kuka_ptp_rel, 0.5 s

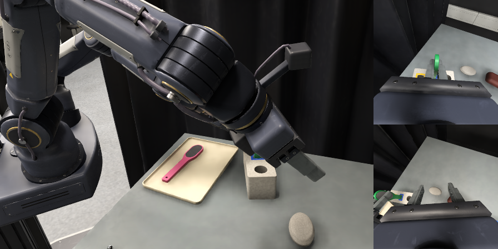R joints 21 19 -40 80 47 48 113, 469 -612 213, 67 -7 -74, -24 -96 -12, 62. L joints -50 84 25 42 -95 46 76, 535 -407 150, 76 -38 -53, -45 -89 0, 7. Torso joints 464. Camera 204 -897 476, 27 84 -47, 93 -36 -11

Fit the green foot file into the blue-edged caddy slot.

L: GRIP(30.2)
